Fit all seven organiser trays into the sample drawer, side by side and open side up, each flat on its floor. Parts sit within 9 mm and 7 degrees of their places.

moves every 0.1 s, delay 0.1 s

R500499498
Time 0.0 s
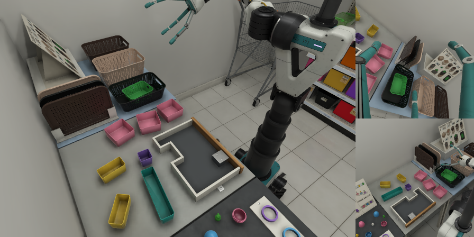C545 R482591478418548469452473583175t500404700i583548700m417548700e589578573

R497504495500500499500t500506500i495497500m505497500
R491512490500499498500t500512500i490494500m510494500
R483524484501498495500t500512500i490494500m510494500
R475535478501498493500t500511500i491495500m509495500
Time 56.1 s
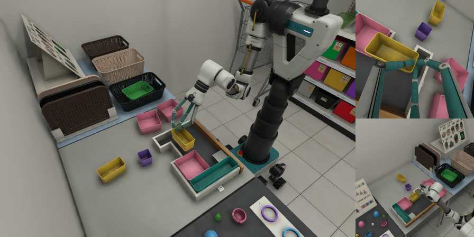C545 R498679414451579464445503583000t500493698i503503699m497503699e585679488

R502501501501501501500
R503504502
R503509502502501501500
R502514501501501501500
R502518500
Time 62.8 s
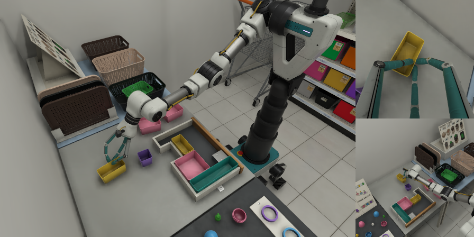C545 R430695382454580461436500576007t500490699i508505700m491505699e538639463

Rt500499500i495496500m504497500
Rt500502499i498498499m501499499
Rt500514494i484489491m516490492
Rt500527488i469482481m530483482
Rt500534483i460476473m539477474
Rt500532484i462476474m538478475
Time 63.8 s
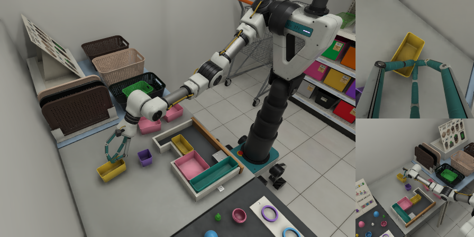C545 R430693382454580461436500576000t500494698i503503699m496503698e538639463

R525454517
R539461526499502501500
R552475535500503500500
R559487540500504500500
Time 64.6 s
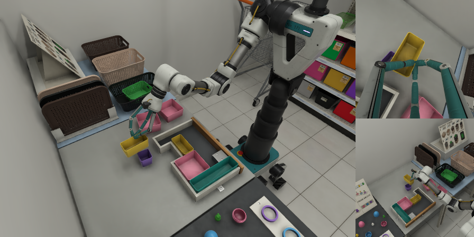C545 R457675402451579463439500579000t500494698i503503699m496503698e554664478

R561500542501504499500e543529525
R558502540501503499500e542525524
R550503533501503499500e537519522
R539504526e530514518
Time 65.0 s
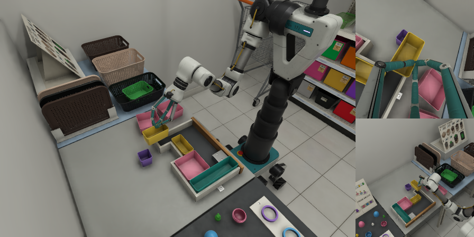C545 R478676417449579465443500582000t500494698i503503699m496503698e570675487

R525502517501502500500e519509512
R513502508
hold
R502499499500500499500
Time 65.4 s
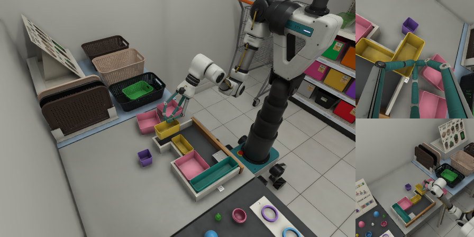C545 R488677425449579466445500583000t500494698i503503699m496503698e578679493

hold
hold
hold
hold
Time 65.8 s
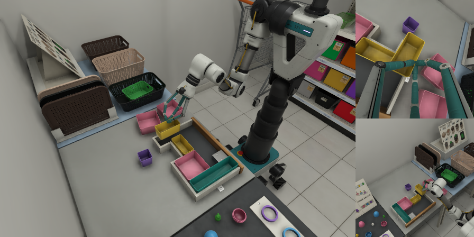C545 R488677425449579466445500583000t500494698i503503699m496503698e578679492

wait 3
R501502500500499502500
R501505499
R501510500500499502500
R502514500
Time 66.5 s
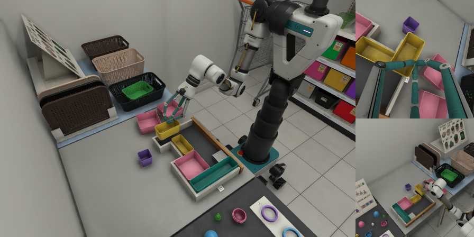C545 R488678424448579466444499583000t500494698i503503699m496503698e579679493

R501518500499500501500
R501521499
R500523499
R500523498
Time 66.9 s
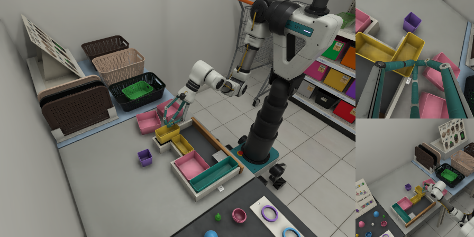C545 R488685424448578465444499583000t500494698i503503699m496503698e583681496

R500521499e505503511
R501517499
R501510500
hold
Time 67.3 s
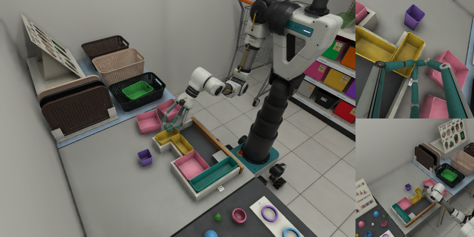C545 R488692424448578465444499583000t500494698i503503699m496503698e585682500

hold
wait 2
Rt500523490i471482483m529483484
R501500499t500508497i489493495m510494496
Rt500499500i501500500m499500500
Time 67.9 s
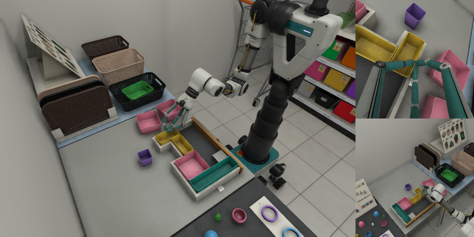C545 R488693424448578465444499583000t500494698i503504699m496503698e586682500

R501499500t500499500i501501500m499501500
R501498500t500499500i501501500m498501500
R501496500t500499499i501501499m497501500
R501491500t500495500i505503500m493503501
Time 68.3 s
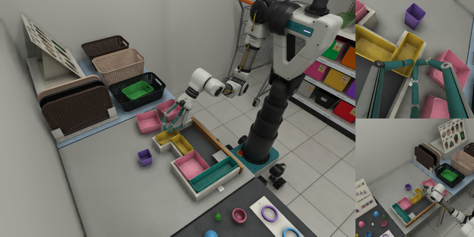C545 R488693424448578465444499583003t500490698i506505699m495505698e586682500

R501485499t500490501i509504500m490505501
R501477499t500492501m492504501
R499471496t500497501
R488468485501501499500
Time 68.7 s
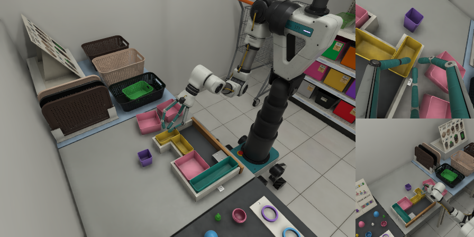C545 R488688424448578465444500583022t500481699i514509699m485509699e584681498

R476472472502503498500i501500500e463482464
R463482458502505497500e456475456
R456493450502506496500t500499500e456470455
R454504448502506496500e460467457
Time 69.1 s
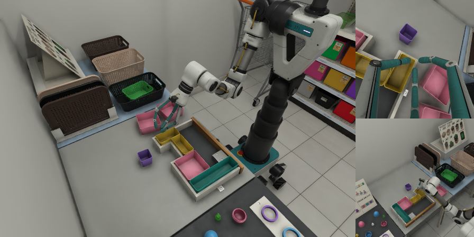C545 R478680414449580469447499585023t500483699i515509699m485509699e573676487

R456510451502506497500e466467462
R465513461501505498500e474473471
R476512472500503499500
R488508484
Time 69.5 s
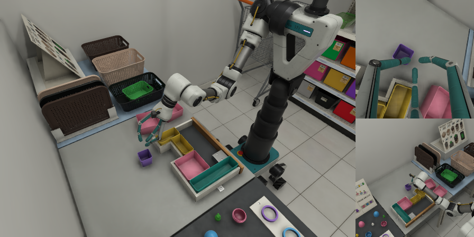C545 R463684398451583474453499588023t500482699i515509699m485509699e561664472

hold
hold
R501498500
hold
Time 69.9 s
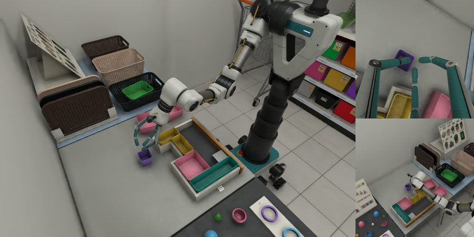C545 R461685395450583474454500589023t500482699i515509699m485509699e559662470

hold
hold
R501505500t500501500i499499500m500499500
R501512500t500506498i492495497m507495497
R501519501t500502500i499499500m501499500
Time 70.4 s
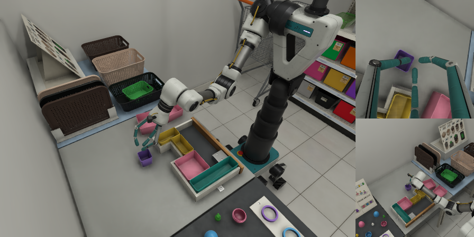C545 R461686395450583474453500588023t500482699i515509699m485509699e559662470

R502521501t500504499i495497499m505497499
R502521501t500509497i489494496m511494496
R502517500t500501500i498499500m501500500
R501510500t500496502i506503502m495503502
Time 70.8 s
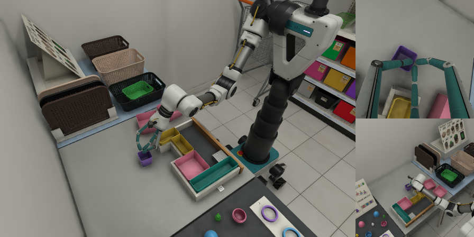C545 R461694395450583474453500588003t500490697i505503696m494504696e560664471

Rt500493503i509505504
Rt500497501i506503502m496502502
Ri501501500
hold
Rt500503500i497498500m502499500
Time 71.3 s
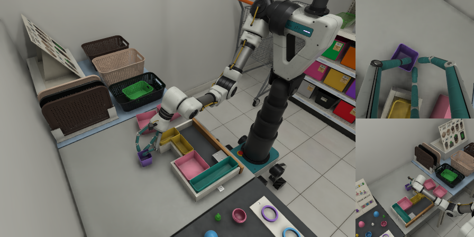C545 R461696395450583474453500588019t500484699i514508699m486508700e561665472

Rt500505500i496498500m505497500
Rt500505500i496498500
Rt500505500i495497500m504497500
Rt500505500m505497500
Rt500505500i496497500
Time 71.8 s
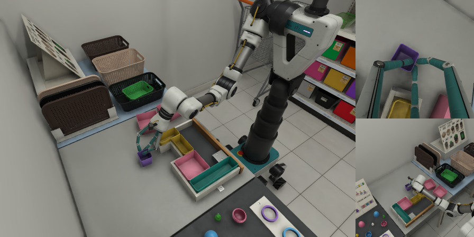C545 R461696395450583474453500588008t500490699i509505699m491505700e561665472

Rt500500499i495497500m501500500
Rt500499499
Rt500508497i492495496m509494496
Rt500522492i478487488m525485488
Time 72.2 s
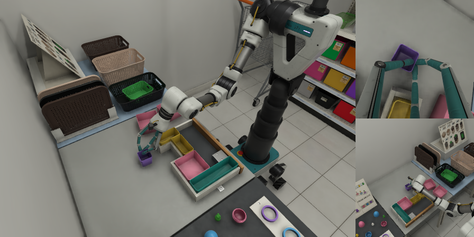C545 R461696395450583474453500588004t500490699i505504700m493505700e561665472

Rt500533485i465479477m538478477
Rt500534484i461476474m540476474
R501497500t500533484
R502488500
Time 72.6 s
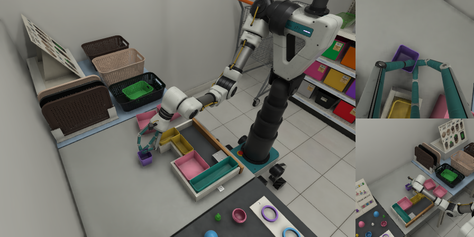C545 R461696395450583474453500588000t500494698i503504699m496504699e561665472

R503476499
R510462498501500500500e494492492
R520454497e497493490
R537457495501499500500e509499491
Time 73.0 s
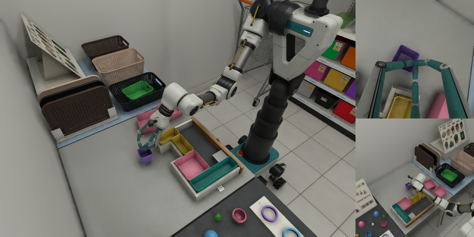C545 R462689395450583474453500588000t500494698i503504699m496504699e560664471

R553467494500498500500e522506492
R566481493500497500500e533513495
R571490492500497500500e539516498
R574497492501497499500e541516500
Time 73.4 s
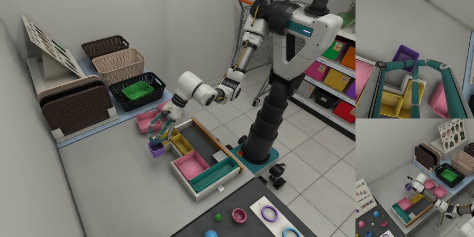C545 R478677393451583473452499587000t500494698i503504699m496504699e567665468

R574498491501497499500e534514507
R574499492500497500500e527514512
R573500492500497500500e528512511
R570503493500497499500e532511507
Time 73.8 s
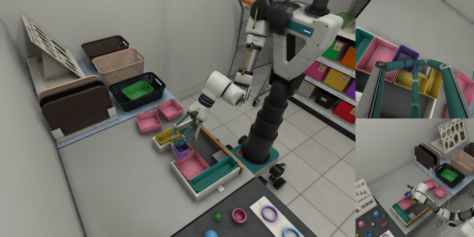C545 R504676391452583472448499586000t500494698i503504699m496504699e580671470

R565502492500497499500e533507503
R552503494
R538502496501498500500
R522501497
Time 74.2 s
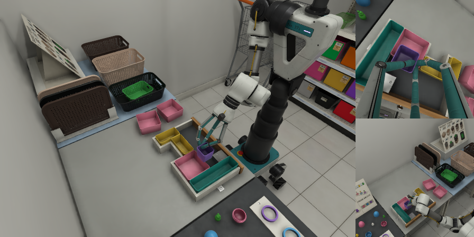C545 R527677388453583470445500584000t500494698i503504699m496504699e591674473

R510500498
R503500499500500499500
hold
R501499500
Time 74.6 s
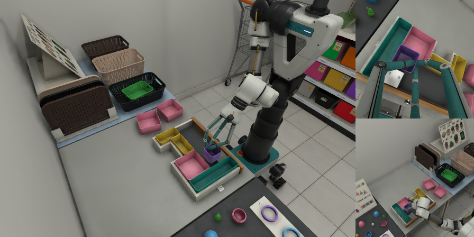C545 R532678388453583470445499583000t500494698i503504699m496504699e595675473

R501499500
R501501500499501500500
R501504501499502501500
R502507501498502501500
R502509501499502501500
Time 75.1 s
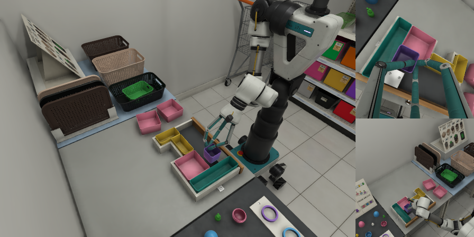C545 R532679388453583470445500584000t500494698i503504699m496504699e595675474

R502512501
R501515500
R502518499
R502520499e501505511
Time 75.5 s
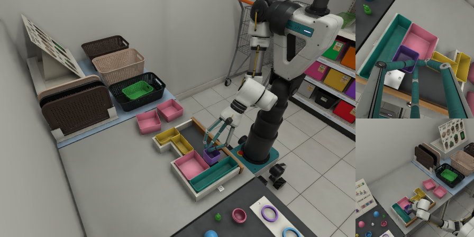C545 R532683388452582470447500585000t500494698i503504699m496504699e597676476

R502521498e500505512
R501520498499500500500
R502517498
R502514499
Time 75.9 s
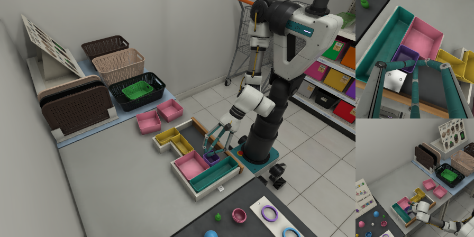C545 R532690388452582470447500585000t500494698i503504699m496504699e597678480

R502509500
hold
R501500500
hold
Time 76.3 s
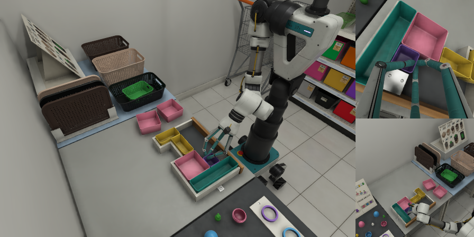C545 R533694387452582469447501585000t500494698i503504699m496504699e598679482

hold
Rt500517493i480487489m521487489
R501501499t500499500i500500501m500500501
R501500499i501500500m499500500
Rt500499500i501501500m499501500
R501498500t500499500i501500499m499500499
R501496500t500498499i502501499m498501499
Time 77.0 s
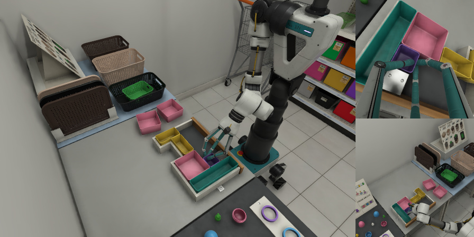C545 R533694387452582469447501585003t500492699i505505700m495505700e598679482

R501491500t500490500i508504500m492503500
R501485500t500488500i509504500m491503500
R501477500t500493501e495495489
R500471502t500499501e493495487
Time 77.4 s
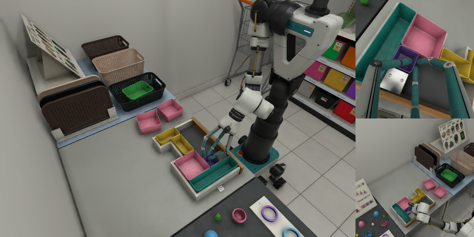C545 R533692387452582469447501585018t500483698i512509699m488508699e598678481

R494468513t500502501e490496492
R486469527e488499501
R476478545501499500500i501499500e485504516
R469489557501498500500e485509529
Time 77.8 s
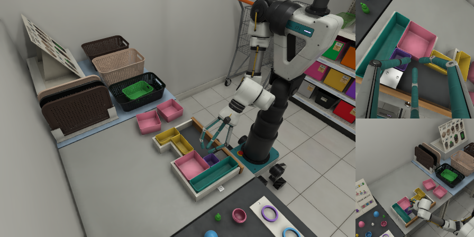C545 R530682391452582469447501585023t500482700i515510699m485509699e595677479

R465497565e485511537
R464498566501498500500e485510540
R465498566e484507541
R465498565501499500500e484505541
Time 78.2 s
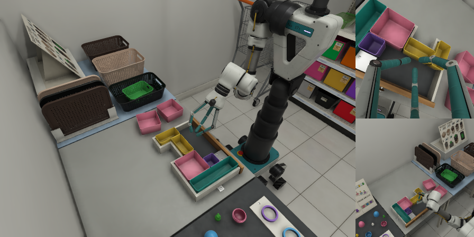C545 R518679413453582468445501583023t500482700i516509699m485509699e590681490

R465498565501499500500e485504541
R465499565501498500500e486502540
R465499565e486501541
R465498566501498500500e486499541
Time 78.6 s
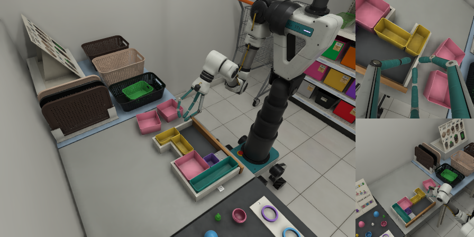C545 R505679436454583468443501582023t500482700i516509699m485509699e585682505

R465499566e487498541
R465501565501499501500
R466507562501499501500
R469511557
